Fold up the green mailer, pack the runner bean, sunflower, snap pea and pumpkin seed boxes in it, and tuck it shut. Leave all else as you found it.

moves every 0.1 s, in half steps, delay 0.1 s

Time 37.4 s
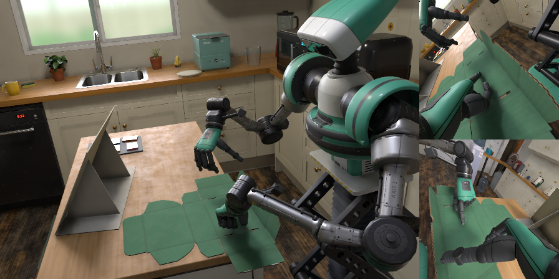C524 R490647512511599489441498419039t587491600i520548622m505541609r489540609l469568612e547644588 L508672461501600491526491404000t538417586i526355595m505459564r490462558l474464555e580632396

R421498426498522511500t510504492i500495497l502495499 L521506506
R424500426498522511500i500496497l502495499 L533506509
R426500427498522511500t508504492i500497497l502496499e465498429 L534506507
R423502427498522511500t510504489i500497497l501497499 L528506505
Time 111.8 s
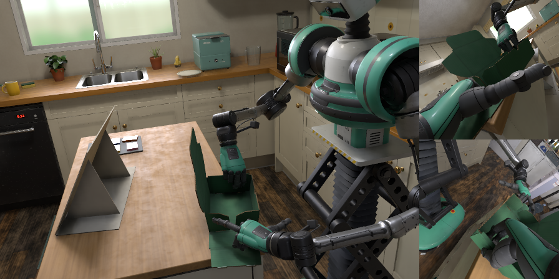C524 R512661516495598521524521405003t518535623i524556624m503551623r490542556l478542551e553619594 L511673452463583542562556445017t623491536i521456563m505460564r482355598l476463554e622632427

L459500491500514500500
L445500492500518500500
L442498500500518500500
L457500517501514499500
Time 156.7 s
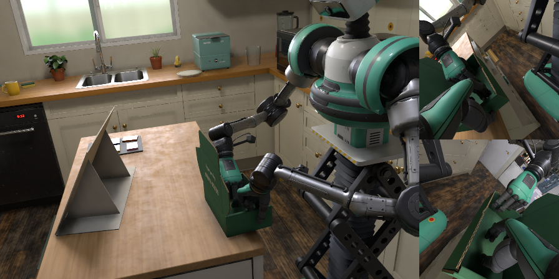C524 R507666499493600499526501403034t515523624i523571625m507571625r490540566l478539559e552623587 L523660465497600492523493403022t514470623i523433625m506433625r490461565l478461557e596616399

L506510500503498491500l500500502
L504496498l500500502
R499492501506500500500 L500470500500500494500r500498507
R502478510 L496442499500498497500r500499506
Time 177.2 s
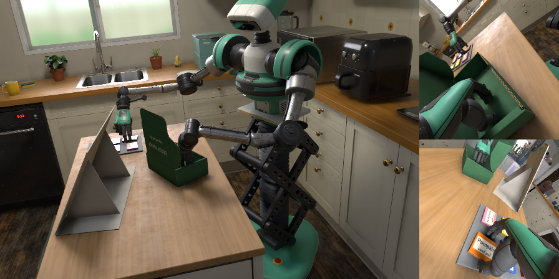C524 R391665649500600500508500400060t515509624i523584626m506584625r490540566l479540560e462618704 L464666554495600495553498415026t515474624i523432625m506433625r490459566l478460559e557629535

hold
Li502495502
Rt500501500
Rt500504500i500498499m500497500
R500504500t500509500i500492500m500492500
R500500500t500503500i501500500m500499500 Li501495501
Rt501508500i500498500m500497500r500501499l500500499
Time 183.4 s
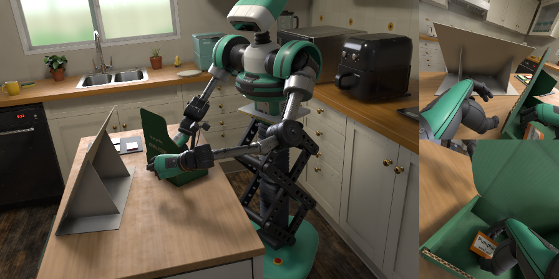C524 R457667563500600500422500438045t515516624i524576625m506576625r490543556l478541551e475638661 L452643522476561576597514520040t515480624i524425625m506426625r490459566l478460559e558630534

L537500516506496500500
L533506520506496500500e550520506
L529508525504498498500t501504500
Rt502513499 L517508516504500498500t501506501
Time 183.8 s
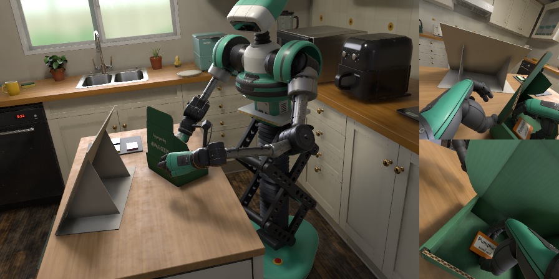C524 R457667563500600500422500438045t514516624i524576625m506576625r490543556l478541551e475638661 L460644526473558577596513524034t514475624i524425625m506426625r490459566l478460559e569634535

Lt501509501
L500502503t501509501
Lt502509501
Lt502509501
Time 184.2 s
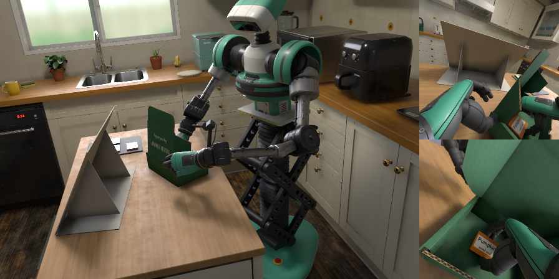C524 R457667563501600500422500438045t514516624i524576625m506576625r490543556l478541551e475638661 L462644528473557578596512524037t514478624i524425625m506426625r490459566l478460559e570635536

hold
hold
Lt500497500
Lt499495500
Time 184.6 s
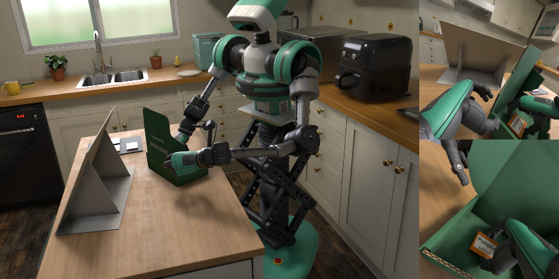C524 R457667563500600500422500438045t515516624i524576625m506577625r490543556l478541551e475638661 L462644528473557578596512524045t516486625i524425625m506426625r490459566l478460559e570635536

L497494509503494500500
L495486523508488500500
L488484530513486498500
L480488530513488498500
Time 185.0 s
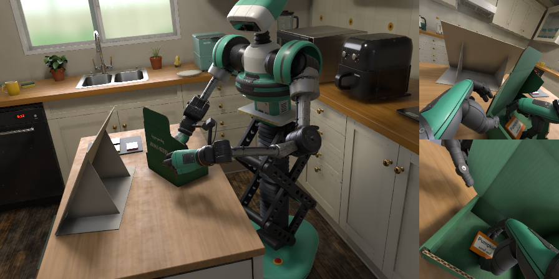C524 R457667563500600500422500438045t515516624i524576625m506577625r490543556l478541551e475638661 L461642532469554578595511530040t515481625i524425625m506426625r490459566l478460559e572637538

L482494522508492500500
hold
hold
hold
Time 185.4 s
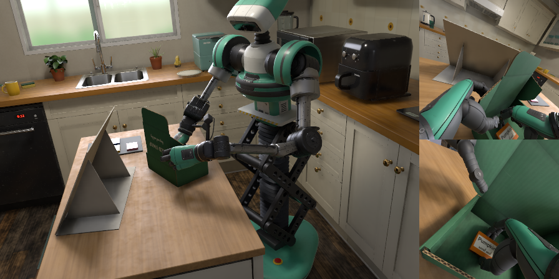C524 R457667563500600500422500438045t515516624i524577625m506577625r490543556l478541551e475638661 L459640535465550579593509535040t515481625i524425625m506426625r490459566l478460559e572638539

L516500477499502499500
L535500454497504497500t500499499
L539500441496506499500
L528498438493508502500
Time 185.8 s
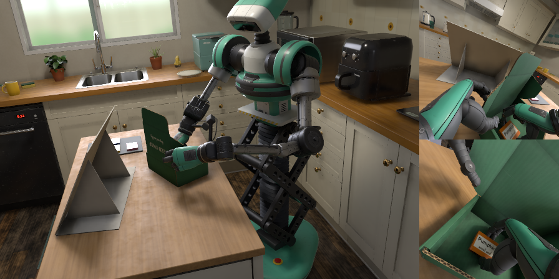C524 R457667563500600500422500438045t515516624i524577625m506577625r490543556l478541551e475638661 L464640529467552579594509533040t515481624i524425625m506426625r490459566l478460559e574636536

Rt503513498 L497496442490510502500
L466498452490510502500
L450498475493508502500t500501501
L449498499493506502500
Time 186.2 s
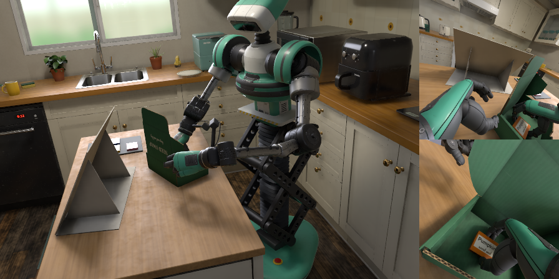C524 R457667563500600500422500438045t515516624i524577625m506577625r490543556l478541551e475638661 L462640518472556578596512526039t515480624i524425625m506426625r490459566l478460559e564630532

L460500520494504500500
L474502531497502500500
L500502533
L524502530
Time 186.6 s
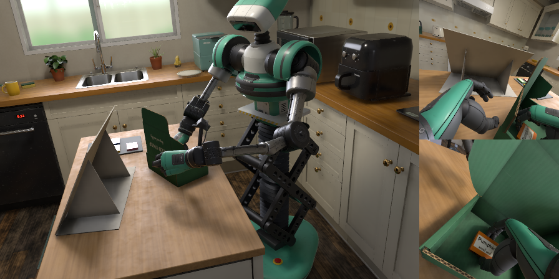C524 R457667563500600500422500438045t515516624i524577625m506576625r490543556l478541551e475638661 L455640523474558577596514523040t515481625i524425625m506426625r490459566l478460559e561630534

L532504527501498499500
L529506527503498497500
L518506519t501502500
Lt502504500
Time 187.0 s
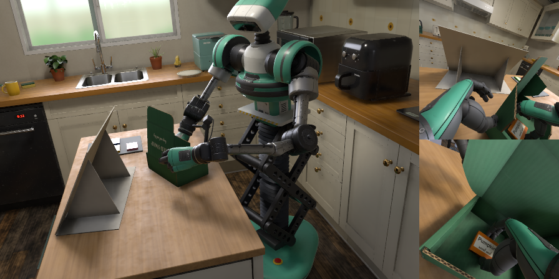C524 R457667563500600500422500438045t515516624i524576625m506576625r490543556l478541551e475638661 L461640529473558577596512524036t514477624i524425625m506426625r490459566l478460559e569634535

Lt502505500
Lt502507500
L497500503503498500500
L496498513507494498500t503507501
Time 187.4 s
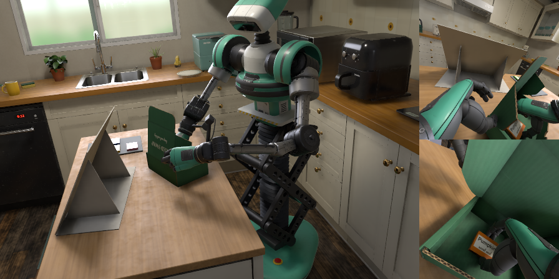C524 R457667563500600500422500438045t515516624i524576625m506576625r490543556l478541551e475638661 L461640529473558577596512524037t514478623i524425625m506426625r490459566l478460559e569634535

L494496527510490498500t503506501
L485496533511488500500t504506501
Rt504513499 L478500529514488500500t504504501
L484500517
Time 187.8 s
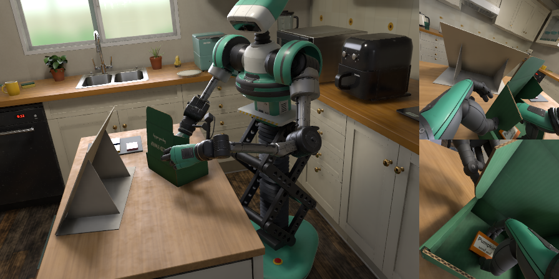C524 R457667563500600500422500438045t515516624i524577625m506577625r490543556l478541551e475638661 L459639535467551579594509533044t514484624i524425625m506426625r490459566l478460559e571637538

Lt503500501
Lt503499500
Lt503498500
Lt502498500i500501500m500501500
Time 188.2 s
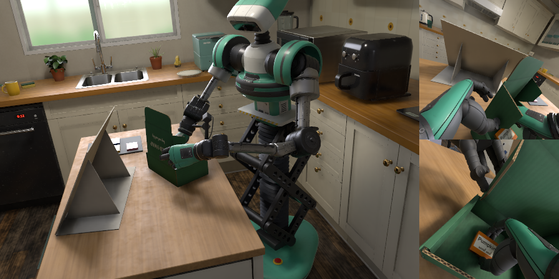C524 R457667563500600500422500438045t515516624i524577625m506576625r490543556l478541551e475638661 L458639536467550580594509534044t516484625i524425625m506426625r490459566l478460559e571638539

L494504503501498499500t500494500i500505500m500505500
L493508507501496499500
L490510510500494497500t499494500i500505500m500505500
L489508512501494496500t499500500i500505500m500505500
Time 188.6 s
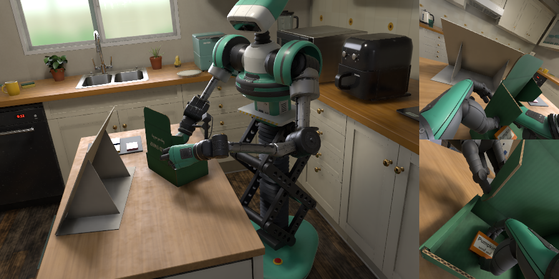C524 R457667563500600500422500438045t515516624i524577625m506577625r490543556l478541551e475638661 L458640537465550579593508536035t516481625i524430625m506431625r490459566l478460559e571638540

L488506510501494496500i500505500m500505500
L486504509501494499500i500505500m500505500
L485504508501494499500i500505500m500505500
L485504508503496497500i500505500m500505500
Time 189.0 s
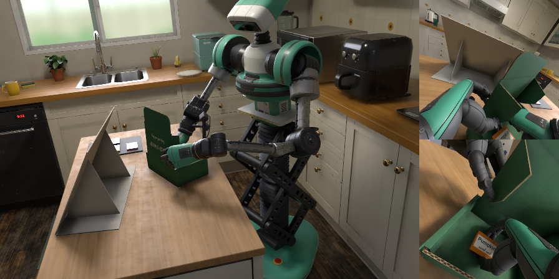C524 R457667563500600500422500438045t515516624i524577625m506577625r490543556l478541551e475638661 L455641539463550578592506539031t514483625i524436625m506437625r490459566l478460559e571639540

L487504505501496496500i500505500m500505500
L487504502500494497500i500505500m500505500
L487502499501494499500i500505500m500505500
L489504498501496499500i500499500m500505500
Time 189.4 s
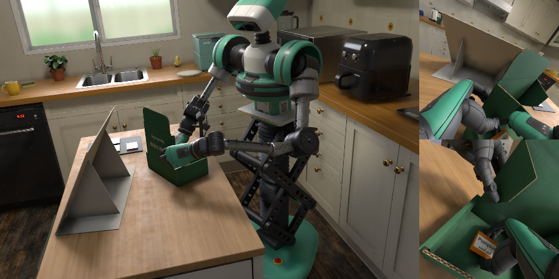C524 R457667563500600500422500438045t515516624i524577625m506577625r490543556l478541551e475638661 L453641540462550577590503543026t514483625i524442626m506443625r490459566l478460559e570639541

L489504498501496496500m500505500
L490504499m500505500
L491504497t501485498i499507499m500504498r500500499
L494506497501500499500t502471493i498514495m499508494r500500497l501500498
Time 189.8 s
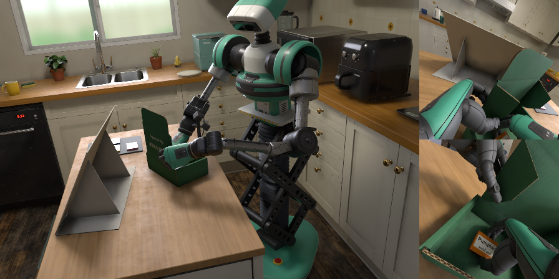C524 R457667563500600500422500438045t515516624i524577625m506577625r490543556l478541551e475638661 L451642540461551577590502544023t515482625i524441625m506448625r490459566l478460559e569638541

Lt504461487i497519493m499513491
L497502497501500499500t502470489i497515493m498514491r500500497l501499497
Lt502477491i496515494m500515492r500500497
Lt500485495i497511496m501510495l501500498
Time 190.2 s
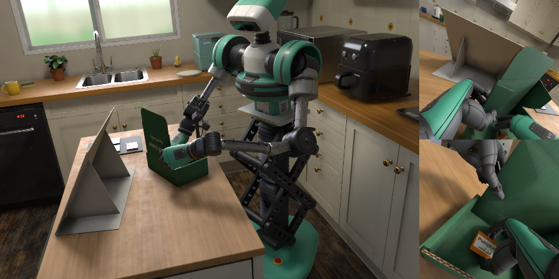C524 R457667563500600500422500438045t515516624i524577625m506576625r490543556l478541551e475638661 L451642540462550577590500544002t516468623i523449623m506451623r490459563l479460556e568638541

L500500497t500486495i498510496m499510495r500500497l500500498
Lt500485495m499509495l500500498
Lt500483495i498507497r500499497l500500498
L501500499
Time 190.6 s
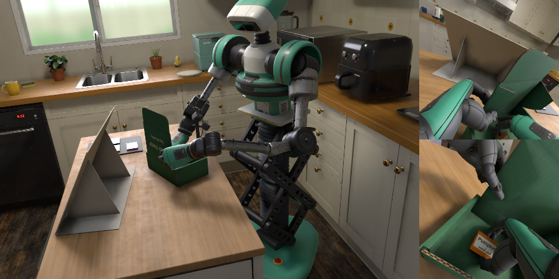C524 R457667563500600500422500438045t515516624i524577625m506576625r490543556l478541551e475638661 L451642540462551577590500544003t516470623i524451624m508452623r490459560l479460554e568638541

Lt500480494i497508497m497510496r500499497l500499498
Lt500479493i497512496m497513495l500499498
L500502497
Lr500499499l500499499
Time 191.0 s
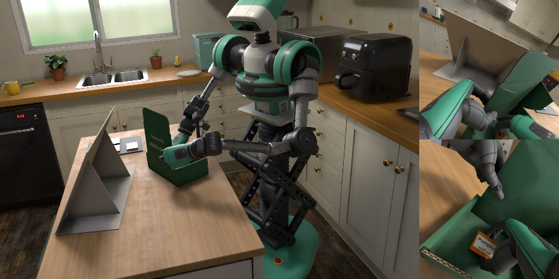C524 R457667563500600500422500438045t515516624i524577625m506576625r490543556l478541551e475638661 L451642540462550577590501544002t516470624i525452624m506453624r490459557l478459552e568638540

hold
hold
R499500499500500500500
hold
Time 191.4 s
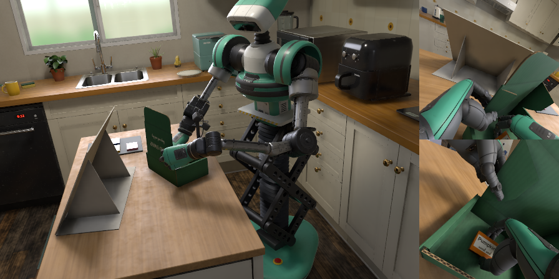C524 R457667563501600500422501438045t517517624i524577625m506577625r490543556l478541551e475638661 L451642540462550577590500544002t516471624i526453624m506454624r490458556l478458551e568638540

Lt500476492i495509496m499509494r500499499
hold
hold
Rt500509499i500496500m499496500 L504504501499500501500t499482495i496507497m499507496
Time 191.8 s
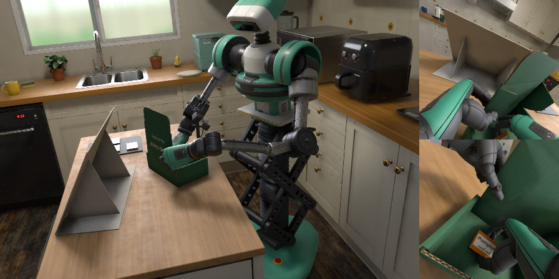C524 R457667563501600500422500438045t518517624i524577625m506577625r490543556l478541551e475638661 L451642539462550577590500544002t516471624i525453625m507454624r490457556l478458551e569638540

Rt500503500i500498500m500499500 L507506501497500506500t500494499i499502499m499503499
Rt500499500i500501500m500501500 L510502498497504506500t500501500i501500500m499500500
R500502500t500499500i500501500 L513500495497508503500t500502500i501499500m499499500
Rt499498500i500502500m500502500 L515496490499510501500t499502499i501498500m499499499
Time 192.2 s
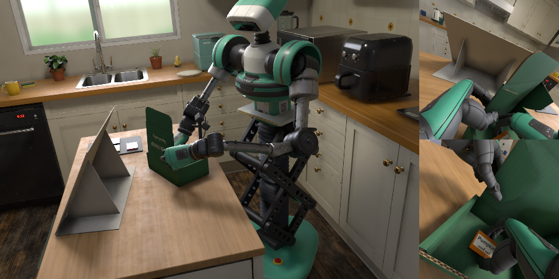C524 R457667563500600500422500438048t518515624i524579625m506578625r490543556l478541551e475638661 L453642539462551578591504542006t517473625i526451625m507452625r490457556l478458551e570639541

Rt499498500i500502500m500503500 L517494485499510504500t499502499m500498499
Rt499495500i500505500m500506500r500499501l500499501 L518492484499510504500t499503499i500494499m500493499r500501502l500501501
Rt498494500i500504500m500507500r500499502l501498503 L518492484500510503500t499507500i500484499m500483500r500503503l500500503
Rt497493500m500506500r500498506l501498505 L517492485500510503500t499510500i498479499m500480501r500502506l500501504
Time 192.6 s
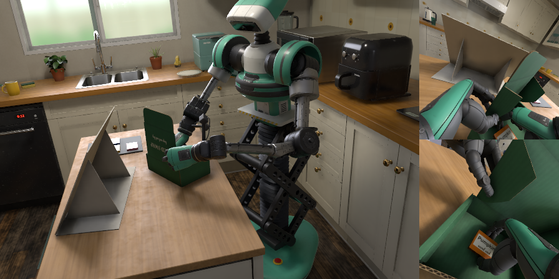C524 R457667563500600500422500438056t518512624i524583625m506583625r490542557l478540552e475638661 L457641536467550580593506535019t516479624i526444625m507445624r490458557l478459552e570638539

R500500500t496495500m500504500r500499504 L517494485497510503500t499509500i498482499m500484501r500501504l501502506
R500492503500502500500t497496500r500497504 L511498486487516505500t500503500i497492501r500500503
R500478503t497497500r500498503l500500502 L502502486479522505500t500498500i498499501r500500502l500501502
R502442504t500501500m500499500r500498503 L498506487475524504500t500495500i499502501r500500502l500500502
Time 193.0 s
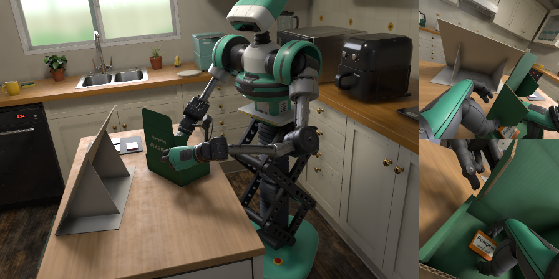C524 R457665563500600500421500439063t514507624i524583625m506586625r490539562l479539556e475638661 L459641533474556579597511523042t515485624i524427625m507429625r490459562l478461558e568635537

R505412510t501502500m500498500r500500502l500500502 L497506489475524504500t500494500r500500502
R515412533500504500500t501503500r500500502 L497508489473524505500t500494500r500500502
R523430560501508501500t501502500r500501501l500500502 L495510490475524506500r500500502
R521456586501510501500m500499500r500501501 L496512493475524509500r500500502l501501501
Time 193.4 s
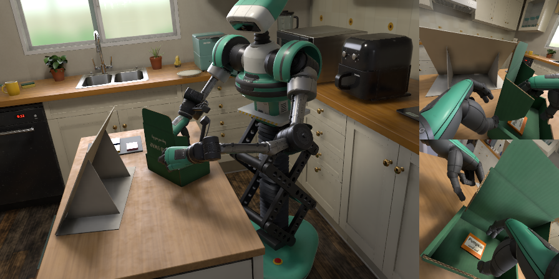C524 R460648570500600500419500441060t515509624i524584625m506585625r490539565l478539558e472636661 L459643530486570570598518503035t515479624i523429625m507429625r490460565l478460559e562630534

R512474599500512500500r500501501e494508565 L493516496473522511500
R486488602501514499500e491504580 L491518497474520514500
R462494599501514499500e491498585 L490520499474520514500
R445498594501514499500 L491522497475520515500
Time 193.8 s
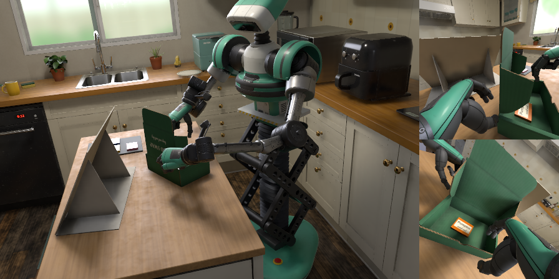C524 R458643591500600499414499449059t515510624i524584625m506584625r490540566l478539559e471637677 L458648528489581558595526482034t515478624i523429625m507429625r490460566l479461560e557628533

R433500588501512499500 L492526500476520513500
R426500582503512500500 L492542506478518512500
R420502573501512501500 L492552512482514510500
R413504561500512500500 L496536510
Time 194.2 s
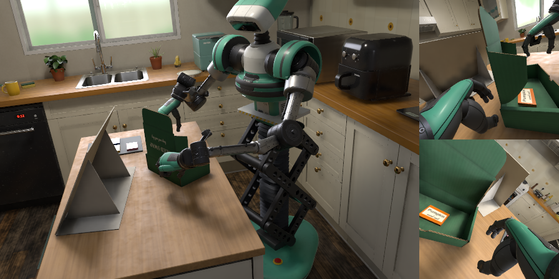C524 R443643609500600500410500457059t515510624i524584625m506584625r490540566l478539559e471634695 L456656529488588546589530465034t515478624i523429625m507429625r490460566l479461560e554628535

R404506550500510500500 L499514504499502501500
R399506537501508501500
R396508529501508501500
R395508524500508500500e482480502
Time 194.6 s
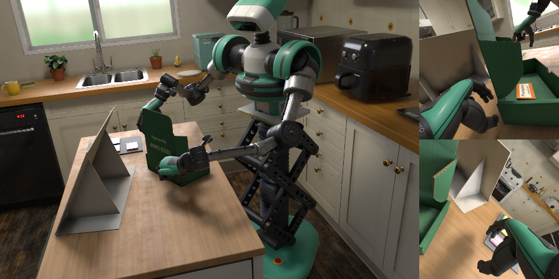C524 R424645617500600500407500462059t515510624i524584625m506584625r490540566l478539559e470631701 L456658529488588545588531464034t515478624i523429625m507429625r490460566l479461560e554628535

R396508523500508500500
R395506522500508503500
R395508522500508503500
R395510522499508501500
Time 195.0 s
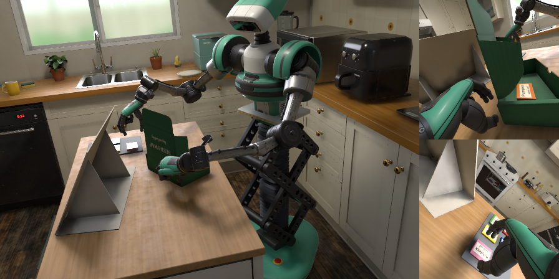C524 R398647623501600500405501468059t515510624i524584625m506584625r490540566l478539559e465626698 L456658529488588545588530464034t515478624i523429625m507429625r490460566l479461560e554628535

R394510519499508501500
R394508519500508503500
R396508520500508503500
R399512526500506503500
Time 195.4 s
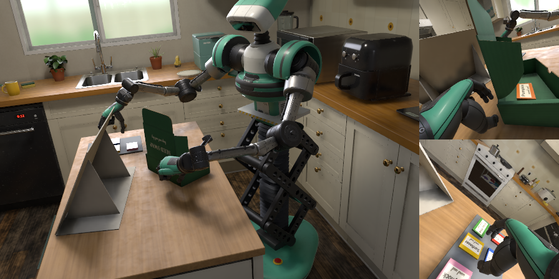C524 R375649628501600500403501474059t515510624i524584625m506584625r490540566l478539559e459622690 L456658529488588545588530465034t515478624i523429625m507429625r490460566l479461560e554628535

R403514533501506501500
R418518538
R436518539
R457514528
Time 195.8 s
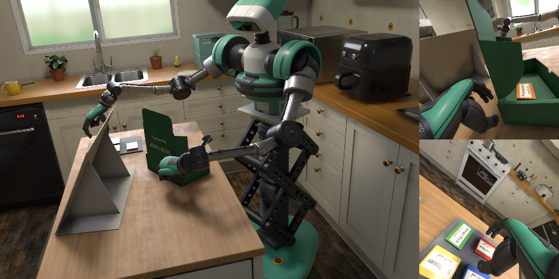C524 R358653637501600500403501477059t515510624i524584625m506584625r490540566l478539559e454616683 L455658529488588545588530465034t515478624i523429625m507429625r490460566l479461560e554628535

R476506516
R489502506
R494502503
hold
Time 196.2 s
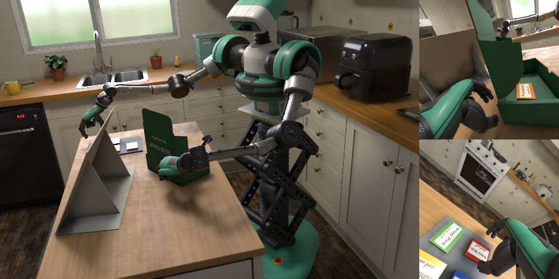C524 R354654639500600500403500477059t515510624i524584625m506584625r490540566l478539559e453614682 L456658529488588545588530465034t515478624i523429625m507429625r490460566l479461560e554628535

hold
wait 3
R503498500 L501498501
hold
R501498501
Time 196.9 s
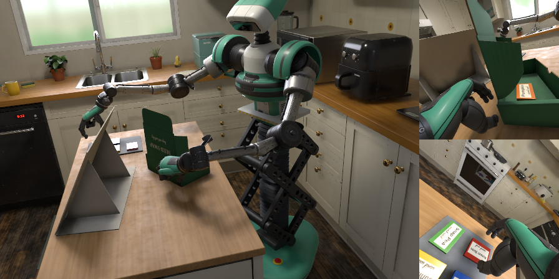C524 R354654639500600500403500477059t515510624i524584625m506584625r490540566l478539559e453614682 L456658530488588545588530464034t515478624i523429625m507429625r490460566l479461560e554628535

hold
hold
R500514506
R500528508
R499534507
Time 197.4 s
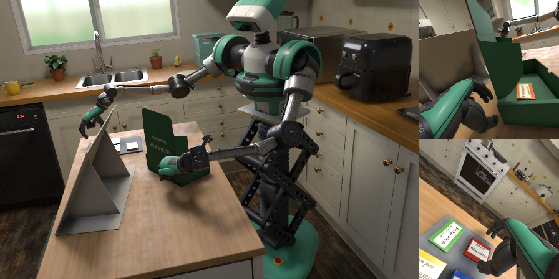C524 R354656640500600500403500477059t515510624i524584625m506584625r490540566l478539559e454615683 L456658530488588545588530465034t515478624i523429625m507429625r490460566l479461560e554628535

R500532503
R501534501
R500532500
R500524500
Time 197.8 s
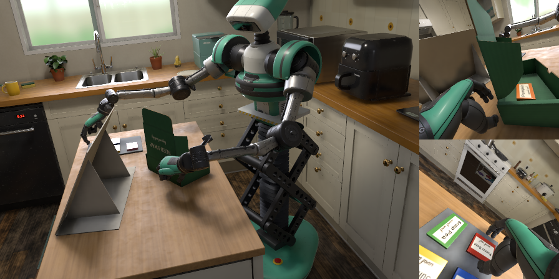C524 R354664641500600500403500477059t515510624i524584625m506584625r490540566l478539559e454617682 L456658530488588545588530465034t515478624i523429625m507429625r490460566l479461560e554628535

R500514500
R501508501
hold
hold
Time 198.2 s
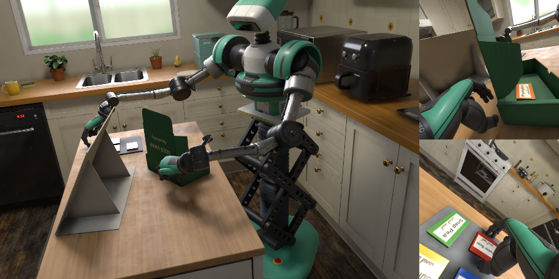C524 R354665641500600500403500477059t515510624i524584625m506584625r490540566l478539559e455617681 L456658530488588545588531465034t515478624i523429625m507429625r490460566l479461560e554628535

hold
R500502500t500506500i500494500m500495500
R500498500t500510500i500490500m500489500
Rt500505500i500498500m500498500
Rt501509499i499497499m500497499r500500498l501500498
Rt501512499i499496500m500497499r500500497
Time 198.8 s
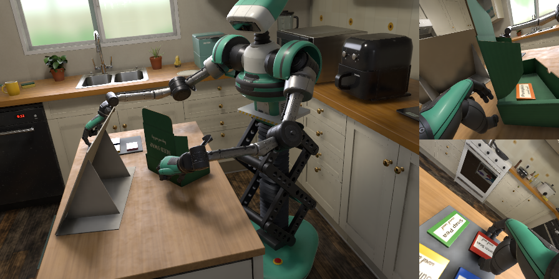C524 R354665640500600500403500477049t515515624i524578625m506579625r490540566l478539559e455617681 L456658530488588545588530465034t515478624i523429625m507429625r490460566l479461560e554628535

Rt501510499l501501497
Rt500510498i500493499m500494499r500500497
Rt500511499i500492499m500493499r500500497l501500498
Rl500500498
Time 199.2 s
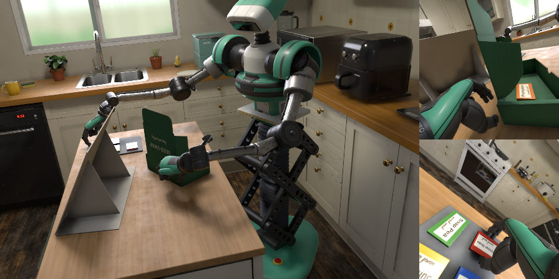C524 R354665641500600500403500477045t515517624i524577625m506578625r490540562l479540556e455617681 L456658530488588545588530465034t515478624i523429625m507429625r490460566l479461560e554628535

Rr500500497l500500498
hold
Rt501512498m500495499r500501497l500501498
hold
